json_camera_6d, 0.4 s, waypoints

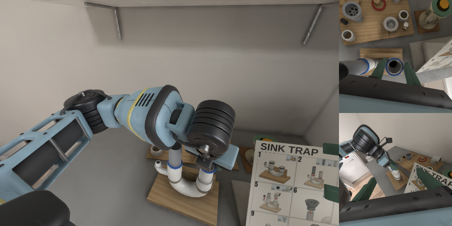R 275 92 236, -68 0 73, 68 -36 64, 110. L 116 141 408, 21 56 80, 85 30 -44, 47. Base. Camera 548, 0 -84 -55
{"right": {"position": [0.275, 0.092, 0.236], "rotation": [-0.265, -0.931, -0.249, 0.679, -0.364, 0.638], "gripper": 0.110}, "left": {"position": [0.116, 0.141, 0.408], "rotation": [0.488, -0.769, 0.413, 0.846, 0.301, -0.439], "gripper": 0.047}, "base": [0.000, 0.000, 0.000]}

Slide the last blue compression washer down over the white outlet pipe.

{"right": {"position": [0.275, 0.092, 0.236], "rotation": [-0.265, -0.931, -0.249, 0.679, -0.364, 0.638], "gripper": 0.110}, "left": {"position": [0.116, 0.146, 0.412], "rotation": [0.487, -0.770, 0.413, 0.846, 0.300, -0.440], "gripper": 0.043}, "base": [0.000, 0.000, 0.000]}
